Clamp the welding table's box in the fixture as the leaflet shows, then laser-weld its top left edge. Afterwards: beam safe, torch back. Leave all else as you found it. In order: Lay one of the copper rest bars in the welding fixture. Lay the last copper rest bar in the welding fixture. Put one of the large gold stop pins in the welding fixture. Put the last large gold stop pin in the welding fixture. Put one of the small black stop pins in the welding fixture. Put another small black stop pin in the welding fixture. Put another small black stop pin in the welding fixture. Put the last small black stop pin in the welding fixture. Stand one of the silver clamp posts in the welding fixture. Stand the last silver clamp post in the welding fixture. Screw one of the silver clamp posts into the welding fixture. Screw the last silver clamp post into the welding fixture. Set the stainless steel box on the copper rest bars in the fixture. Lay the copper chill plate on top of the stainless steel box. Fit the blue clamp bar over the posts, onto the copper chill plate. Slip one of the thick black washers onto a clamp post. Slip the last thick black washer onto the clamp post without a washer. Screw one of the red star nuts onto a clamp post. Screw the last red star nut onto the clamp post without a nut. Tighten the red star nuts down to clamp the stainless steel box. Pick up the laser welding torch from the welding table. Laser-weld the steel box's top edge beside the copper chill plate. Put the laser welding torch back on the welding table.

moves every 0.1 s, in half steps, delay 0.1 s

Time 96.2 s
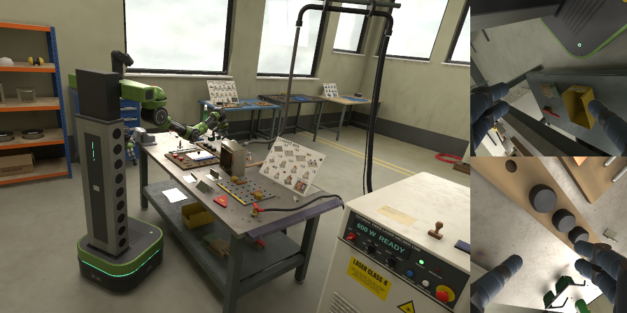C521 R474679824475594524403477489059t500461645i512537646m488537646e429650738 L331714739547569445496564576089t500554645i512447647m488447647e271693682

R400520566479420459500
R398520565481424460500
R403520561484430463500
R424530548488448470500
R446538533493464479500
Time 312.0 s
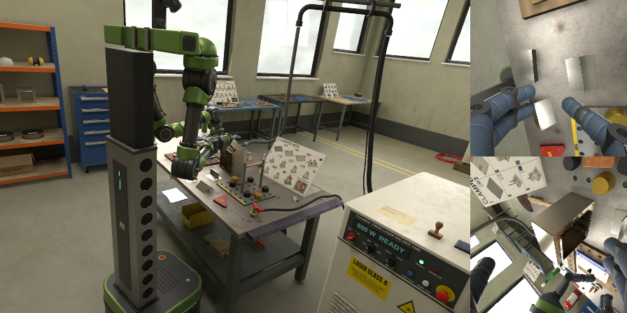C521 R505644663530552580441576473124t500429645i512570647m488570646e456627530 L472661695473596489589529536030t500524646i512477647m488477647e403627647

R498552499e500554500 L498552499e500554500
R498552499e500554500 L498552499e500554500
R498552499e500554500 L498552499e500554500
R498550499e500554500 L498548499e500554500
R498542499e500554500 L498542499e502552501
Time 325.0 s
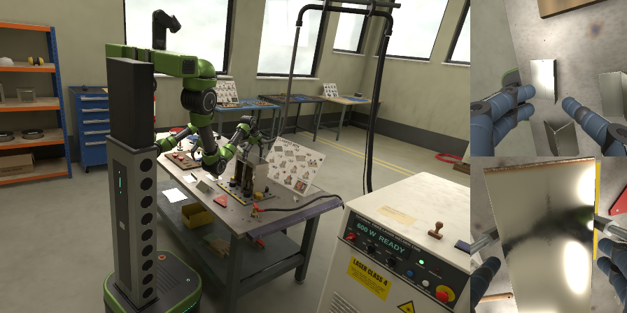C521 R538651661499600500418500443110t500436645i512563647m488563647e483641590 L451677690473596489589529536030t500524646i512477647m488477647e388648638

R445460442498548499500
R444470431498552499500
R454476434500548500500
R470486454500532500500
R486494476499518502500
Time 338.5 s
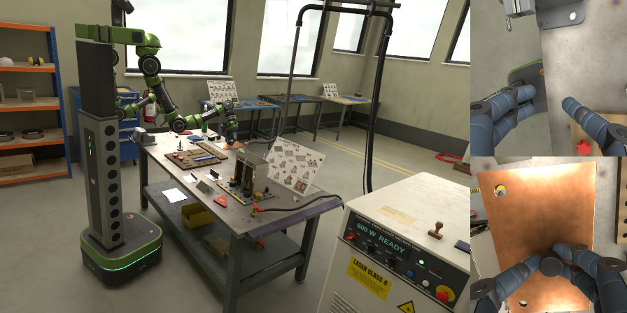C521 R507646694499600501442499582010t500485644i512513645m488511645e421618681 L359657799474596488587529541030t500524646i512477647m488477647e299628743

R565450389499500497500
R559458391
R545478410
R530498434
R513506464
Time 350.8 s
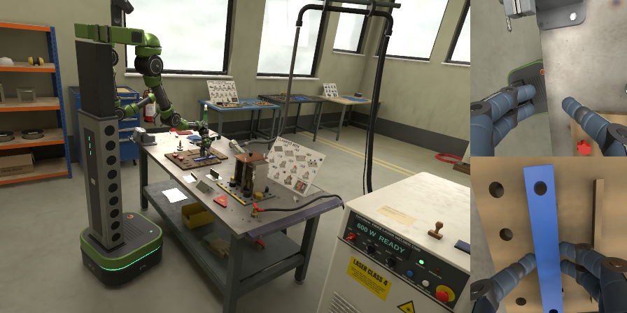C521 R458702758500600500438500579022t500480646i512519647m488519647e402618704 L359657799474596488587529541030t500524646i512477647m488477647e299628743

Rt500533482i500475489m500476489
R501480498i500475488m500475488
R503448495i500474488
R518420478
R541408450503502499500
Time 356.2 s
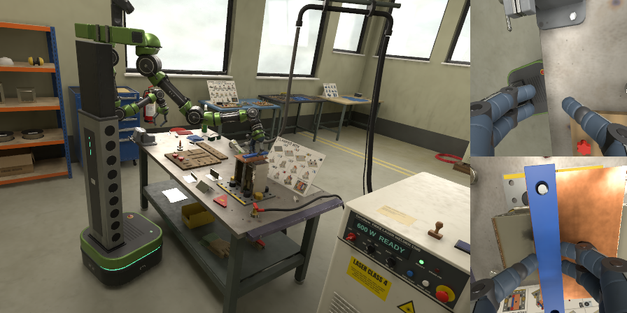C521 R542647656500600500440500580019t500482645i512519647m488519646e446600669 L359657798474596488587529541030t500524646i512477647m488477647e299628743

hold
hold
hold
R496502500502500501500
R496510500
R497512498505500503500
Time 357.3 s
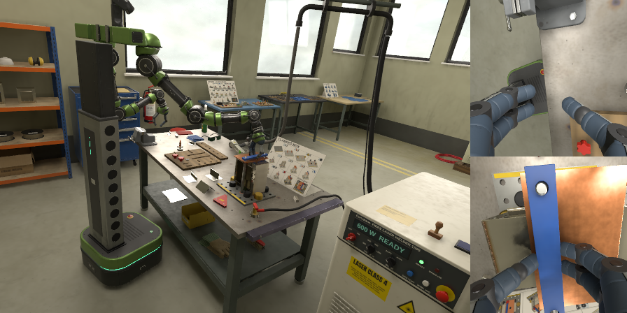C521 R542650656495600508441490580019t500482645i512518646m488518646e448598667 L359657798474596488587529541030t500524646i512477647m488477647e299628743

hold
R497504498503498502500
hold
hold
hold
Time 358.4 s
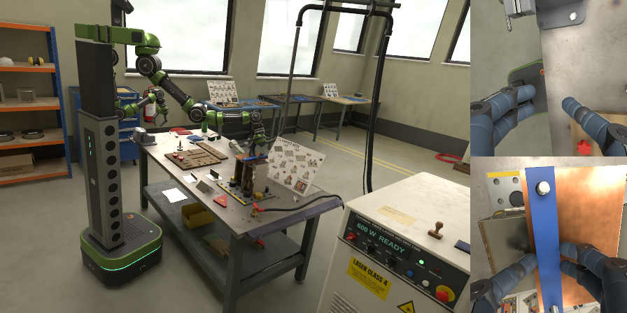C521 R543651655492599511441486579024t500479645i512520646m488520646e450596666 L359657798474596488587529541030t500524646i512477647m488477647e299628743

Rm500503500
Rm500504501
hold
Ri500503500m500505501
R494500501
R498482496m500505501
R500458493m500506501
R503432492i500499500
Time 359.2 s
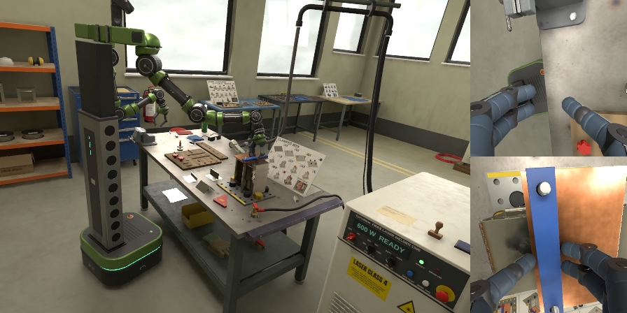C521 R543650655492599511441486579030t500476645i512524646m488523646e450595666 L359657798474596488587529541030t500524646i512477647m488477647e299628743

R501420494t500499500i500499500m500501500
R500438496m500498500
Rt500499500i500501500m500498500
hold
hold
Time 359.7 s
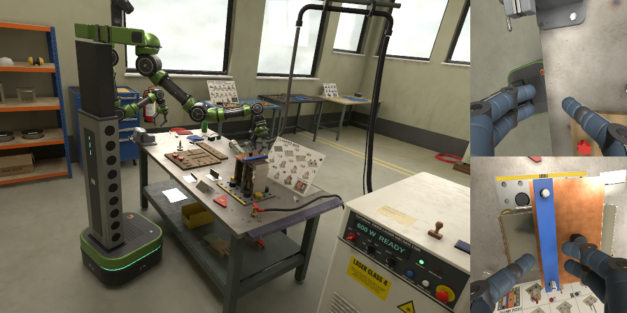C521 R544639654492599511440487579031t500476645i512523646m488524646e452594665 L359657799474596488587529541030t500524646i512477647m488477647e299628743

hold
Rt500497501i500503501m500503501
R496496500t500485504i500514504m500514504
Rt500471504i500529504m500528503
Rt500458500i500542500m500541500
Rt500467497m500537496
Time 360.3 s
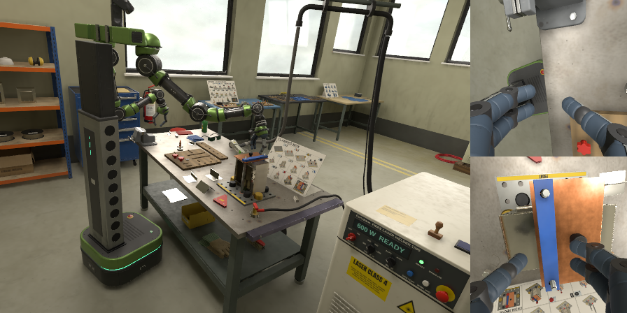C521 R544639654492599511440486579072t500454650i512544651m488543650e452594665 L359657799474596488587529541030t500524646i512477647m488477647e299628743

Rt500478495i500522496m500523496
hold
hold
hold
R461498528494498501500t500509500i500493500m500492500
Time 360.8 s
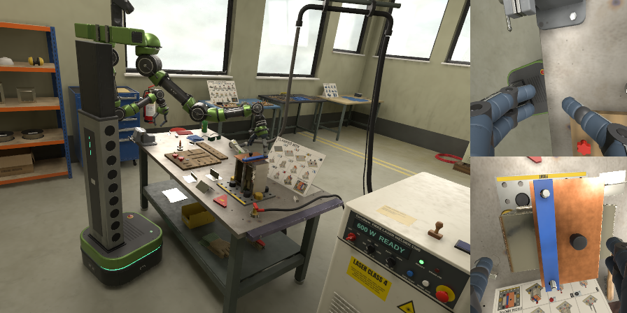C521 R544639654492599511440486579126t500426645i512573647m488573647e452594665 L359657798474596488587529541030t500524646i512477647m488477647e299628743

R424500557487496501500t500513500i500489500m500488500
R388506585483494501500t500512500i500490499m500489499
R372508592483494501500t500511500i500490499m500490499
R362514593486494500500t500512500i500490500m500489500
R361520590491494499500t500512500i500488500m500488500
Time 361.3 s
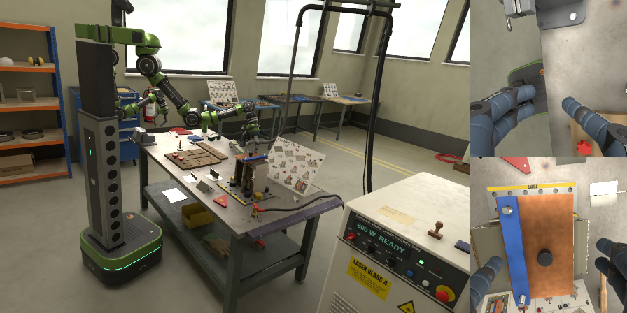C521 R526640667492600502438494578099t500442646i512558647m488558646e435610674 L359657799474596488587529541030t500524646i512477647m488477647e299628743

R362528588494494499500t500511500i500488500m500488500
R367534589497494498500t500511494i500489497m500488495
R367538592498494496500t500512490i500488492m500488490
R369542593499492497500t500513485i500487485m500487485
R371546596500490496500t500511489i500488487m500489489
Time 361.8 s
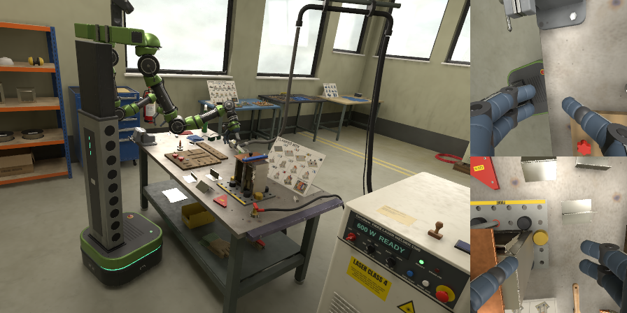C521 R499646686495600497434499576060t500461638i512539641m488537640e410623678 L359657798474596488587529541030t500524646i512477647m488477647e299628743

R374552596502488497500t500507495i500493494m500495496
R377556598503486495500t500505498i500498500m500498499
R383558597505484496500t500500499i500499499m500497499
R386560599505482496500t500502499i500498498m500498498
R390564601505480496500m500498499
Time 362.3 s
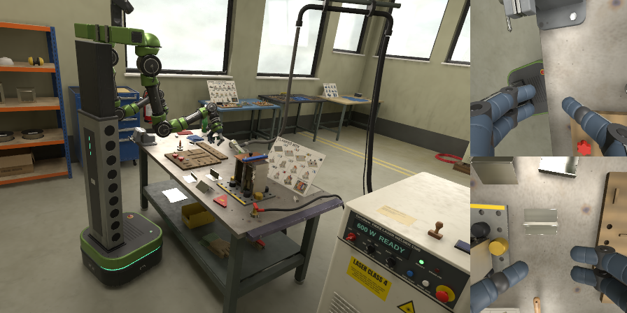C521 R473657706499600498427501569041t500471630i512530632m488528631e390628676 L359657799474596488587529541030t500524646i512477647m488477647e299628743

R391566602504480498500t500501500i500498500
R392570600506478499500i500499500
R392570600504476500500i500499500
R392572600504474500500
R392572600503474502500
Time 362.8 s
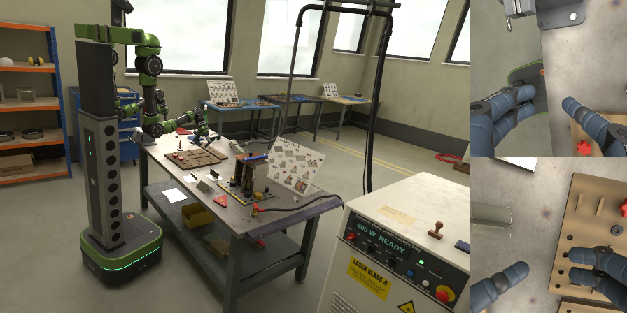C521 R451672728501600499418501557039t500472630i512528631m488527631e381629672 L359657799474596488587529541030t500524646i512477647m488477647e299628743

R394572599503472502500
R396572595501474503500
R403570588501474503500
R424568568501480503500
R448564545502486501500
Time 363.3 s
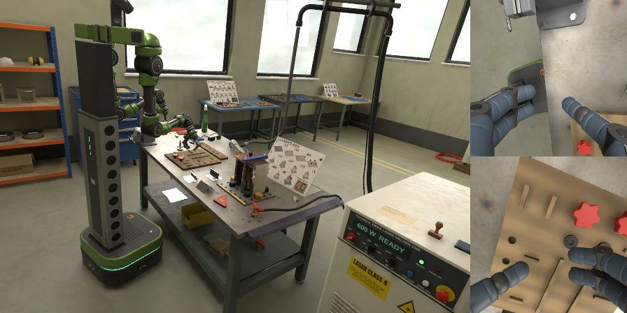C521 R430687747501600500408501540039t500472630i512527631m488527631e381629675 L359657799474596488587529541030t500524646i512477647m488477647e299628743

R472544522
hold
hold
hold
hold
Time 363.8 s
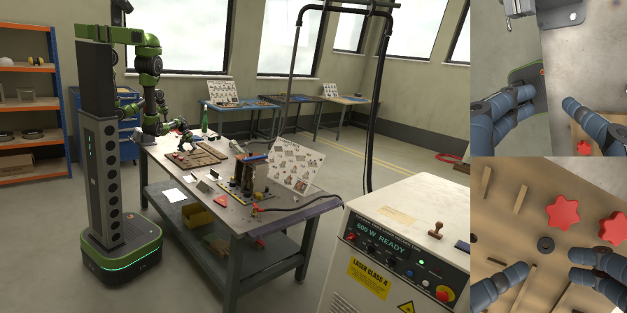C521 R425694752500600500407500536039t500472630i512527631m488527631e381628676 L359657799474596488587529541030t500524646i512477647m488477647e299628743

hold
hold
R503502499
hold
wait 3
R501530498499500502500
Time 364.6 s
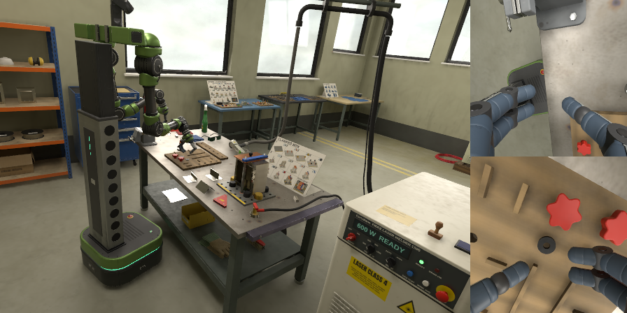C521 R425694752500600500407500536039t500472630i512527631m488527631e381628677 L359657799474596488587529541030t500524646i512477647m488477647e299628743

R501560498
R502578497
R501570498
R501544498
R498522499
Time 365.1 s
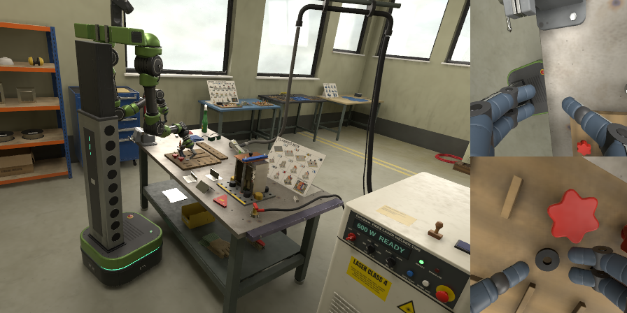C521 R426707752499600499407500536039t500472630i512527631m488527631e382628680 L359657799474596488587529541030t500524646i512477647m488477647e299628743

hold
hold
hold
R499500497
Rt500505500i500495500m500495500
hold
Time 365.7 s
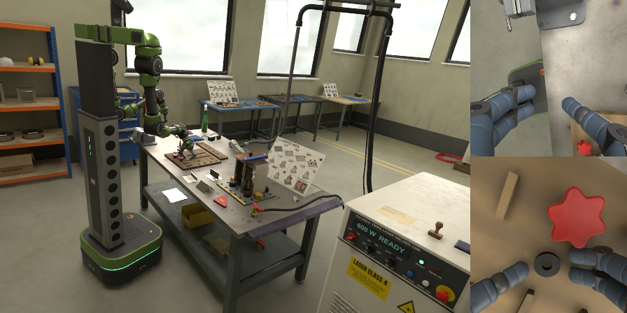C521 R426708752500600500407500536037t500472630i512526631m488526631e382628680 L359657799474596488587529541030t500524646i512477647m488477647e299628743

Rt500505500i500495500m500495500
Rt500505500i500495500m500495500
Rt500505500i500495500m500495500
Rt500505500i500495500m500495500
Rt500505500i500495500m500495500
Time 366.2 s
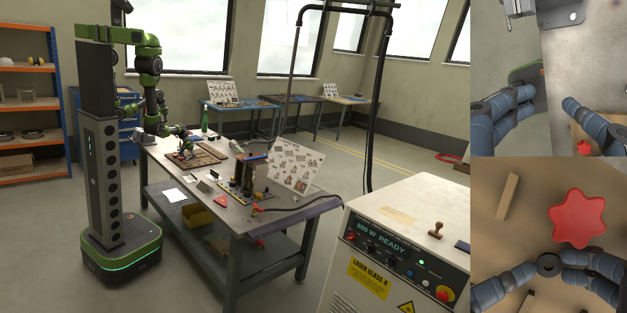C521 R426708752500600500407500536021t500481629i512519631m488518631e382628680 L359657799474596488587529541030t500524646i512477647m488477647e299628743

Rt500505500i500495500m500495500
Rt500500501i500499500m500499500
Rt500503498i500497498m500497498
Rt500507495i500494496m500494496
Rt500506496i500496497m500495497
R501484498t500503498m500496498
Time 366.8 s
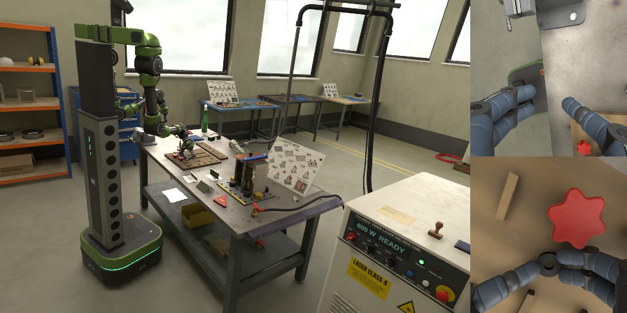C521 R426708752500600500407500536015t500484628i512516630m488517631e382628680 L359657799474596488587529541030t500524646i512477647m488477647e299628743

R501454498t500504498i500496498
R521424489
R555408473499500502500t500505498m500495498
R590410455t500506497i500495498m500494497
R612418442496502502500
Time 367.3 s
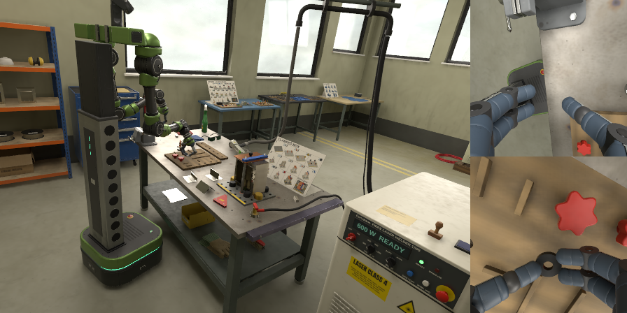C521 R431696749499600500407499536015t500484628i512516630m488516630e382628677 L359657799474596488587529541030t500524646i512477647m488477647e299628743

R622428437t500508496i500494497
R627432436497502501500
R629436434497502501500t500509495i500493497m500493496
R629436434497504501500
R630438435497504501500
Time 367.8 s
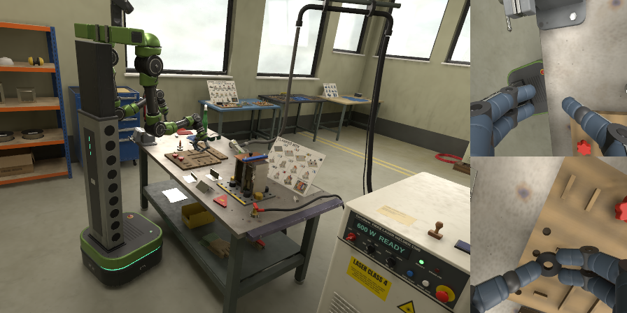C521 R456681737497600498407498537015t500484628i512516630m488516630e387628678 L359657799474596488587529541030t500524646i512477647m488477647e299628743

R630440435497506501500
R630440435499506502500
R630440435
R630440435500504500500
R630442435500504500500
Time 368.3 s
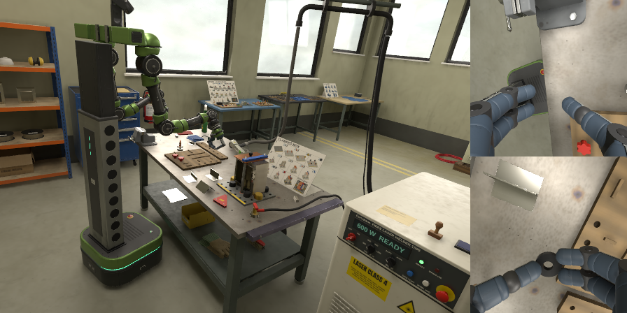C521 R484669723495600498409496541015t500484628i512516630m488516630e402624684 L359657799474596488587529541030t500524646i512477647m488477647e299628743

R630442435502504501500
R630444435
R630444435
R631446433501502498500
R631448431
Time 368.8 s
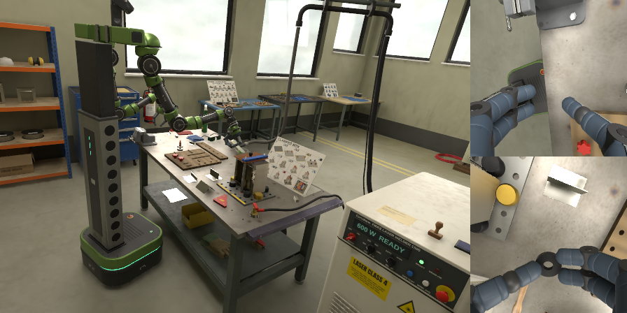C521 R512658710493600499410494543015t500484628i512516630m488516630e423616686 L359657799474596488587529541030t500524646i512477647m488477647e299628743

R628452427502504497500
R626456423
R623460417501502494500
R620464410
R615470402500500493500
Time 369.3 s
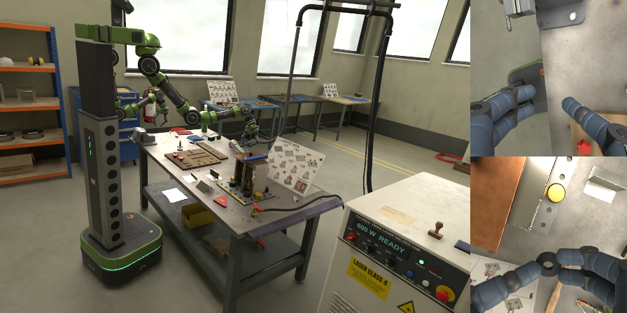C521 R540649694494600500410495544015t500484628i512516630m488516630e445600682 L359657799474596488587529541030t500524646i512477647m488477647e299628743

R604476398500500493500
R590482398499500490500
R565486415
R535492449
R511494479
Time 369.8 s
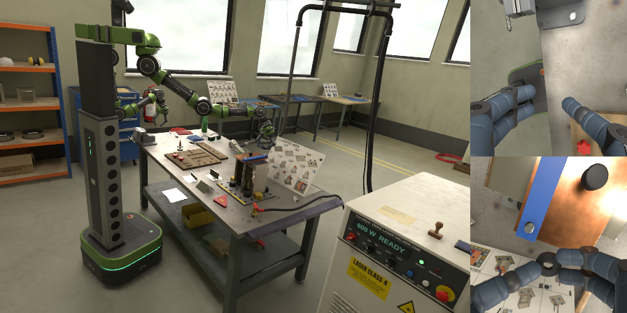C521 R560645674498600500410499544015t500484628i512516630m488516630e459583674 L359657798474596488587529541030t500524646i512477647m488477647e299628743

hold
hold
hold
hold
hold
